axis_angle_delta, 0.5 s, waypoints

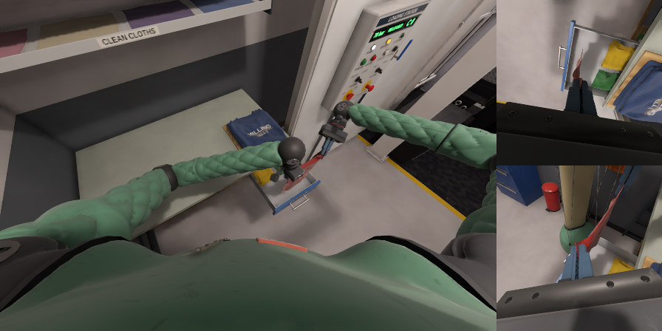R 587 -357 1034, -72 40 -56, 30 92 26, 2. L 468 -174 1033, 9 -15 -98, 85 53 0, 2. Base. Head 0 58. Camera 133 -6 1664, 52 0 -85, 0 -100 0

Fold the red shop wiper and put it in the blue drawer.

right position: -0.1 -0.2 0.1; rotation: 0.05 0.53 -0.85 16.5; gripper: 0.3
left position: 0.0 0.0 0.0; gripper: 0.3
base: 0.0 0.0 0.0
head: -0.1 -0.1
